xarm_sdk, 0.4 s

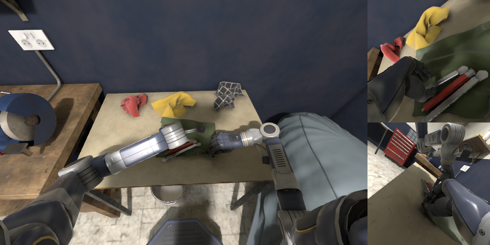R 411 -146 824, 0 53 -85, 2 85 53, 0, tips 16 47 123, 22 58 126, 4 44 124, -13 47 122, -28 49 109. L 484 21 826, 0 0 -100, -98 -22 0, 24, tips 15 -27 125, 21 -66 126, 4 -66 125, -13 -67 122, -27 -68 110. Base. Head -3 50. Camera 110 -5 1402, 64 -3 -77, -5 -100 0
right.set_servo_cartesian([410.6, -146.1, 823.6, 148.3, -0.3, 179.0])
right.set_gripper_position(0)
right.move_thumb(15.7, 46.6, 123.2)
right.move_index(21.8, 58.4, 126.1)
right.move_middle(4.4, 44.0, 123.9)
right.move_ring(-12.6, 47.1, 122.0)
right.move_little(-28.0, 49.4, 109.3)
left.set_servo_cartesian([483.8, 20.7, 825.8, -179.9, 0.1, -77.3])
left.set_gripper_position(215)
left.move_thumb(14.8, -26.9, 124.5)
left.move_index(21.0, -66.3, 125.6)
left.move_middle(4.1, -66.1, 125.2)
left.move_ring(-12.6, -67.0, 121.7)
left.move_little(-27.1, -68.5, 109.6)
base.move(0.0, 0.0, 0.0)
head.move(-3.1, 49.9)

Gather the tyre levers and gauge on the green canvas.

right.set_servo_cartesian([410.5, -146.1, 823.5, 148.3, -0.3, 179.0])
right.move_thumb(17.8, 64.8, 114.8)
right.move_index(20.3, 44.9, 121.1)
right.move_middle(4.2, 40.8, 122.2)
right.move_ring(-12.6, 47.6, 121.9)
right.move_little(-27.9, 50.1, 109.3)
left.set_servo_cartesian([483.9, 19.9, 818.3, -180.1, -0.3, -77.3])
left.move_index(21.0, -66.4, 125.6)
left.move_ring(-12.8, -67.6, 122.5)
left.move_little(-27.0, -68.7, 109.6)
base.move(0.2, 0.0, 0.0)
